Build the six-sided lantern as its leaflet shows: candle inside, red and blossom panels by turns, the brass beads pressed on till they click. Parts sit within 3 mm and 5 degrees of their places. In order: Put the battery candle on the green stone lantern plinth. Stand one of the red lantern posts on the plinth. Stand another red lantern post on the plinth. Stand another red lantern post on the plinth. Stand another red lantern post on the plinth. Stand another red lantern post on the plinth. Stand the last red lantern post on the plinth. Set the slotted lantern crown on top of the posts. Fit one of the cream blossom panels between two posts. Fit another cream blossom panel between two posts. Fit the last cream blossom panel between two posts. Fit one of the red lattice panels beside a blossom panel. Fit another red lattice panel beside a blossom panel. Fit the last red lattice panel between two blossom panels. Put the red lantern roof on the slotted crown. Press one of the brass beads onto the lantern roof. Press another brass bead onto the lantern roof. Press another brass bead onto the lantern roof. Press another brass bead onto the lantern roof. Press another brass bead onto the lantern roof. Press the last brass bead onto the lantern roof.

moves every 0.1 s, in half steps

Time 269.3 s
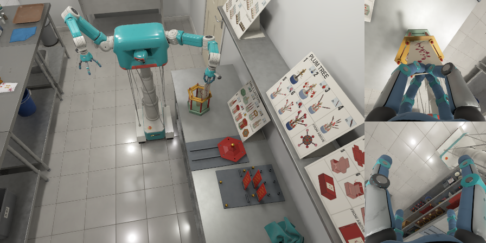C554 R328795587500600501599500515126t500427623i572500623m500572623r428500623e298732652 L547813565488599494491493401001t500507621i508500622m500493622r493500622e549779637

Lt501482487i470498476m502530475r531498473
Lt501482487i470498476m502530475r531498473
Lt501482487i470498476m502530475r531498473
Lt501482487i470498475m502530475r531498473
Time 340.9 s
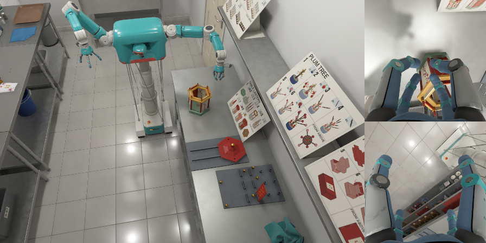C554 R325795606500600501598500517126t500427623i572500623m500572623r428500623e293732669 L573840606501599488580492441026t500520623i520500623m500480623r480500623e554786682

L560498575499500498500
L549498561
L536496543
L517498522
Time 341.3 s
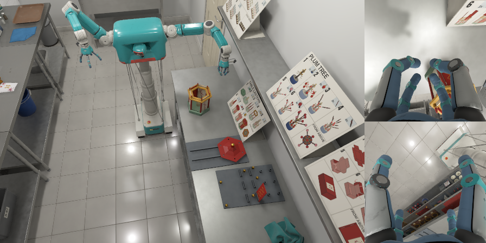C554 R325795606500600501599500517126t500427623i572500623m500572623r428500623e293732669 L584840620502599488580491441026t500520623i520500623m500480623r480500623e554782692

L505498506
hold
hold
hold
B502500500
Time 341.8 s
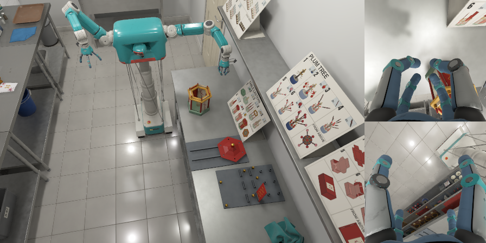C554 R325795606500600501598500517126t500427623i572500623m500572623r428500623e293732669 L584840620502599488580491441026t500520623i520500623m500480623r480500623e554782692

B507500500
B512500500
B516500500
B521500500
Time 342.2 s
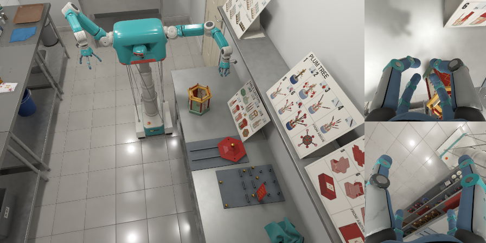C554 R326795601500600501599500517126t500427623i572500623m500572623r428500623e294732665 L585840615502599488580491441026t500520623i520500623m500480623r480500623e555782687

B526500500
B531500501
B536500501
B539500501
